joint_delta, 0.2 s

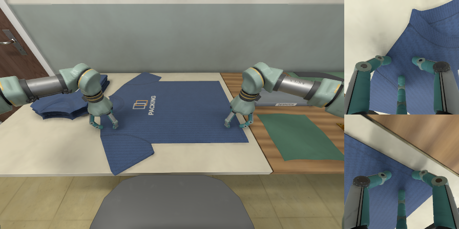R joints 92 49 -97 95 -120 102 15, 519 -291 817, 0 1 -100, -100 1 0, 52, tips 0 -34 146, 30 17 146, -30 17 146. L joints 97 49 -103 97 -117 97 17, 513 295 816, 0 0 -100, 100 -1 0, 53, tips 0 35 147, 30 -17 146, -29 -17 146. Torso joints 247. Base. Head 0 45. Camera 107 0 1285, 71 0 -71, 0 -100 0

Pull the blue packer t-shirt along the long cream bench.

R495498500496499496500501t500500500i500501500m500501500 L495498499496499496500501t500500500i500500500m499500500 B500500500 E499500
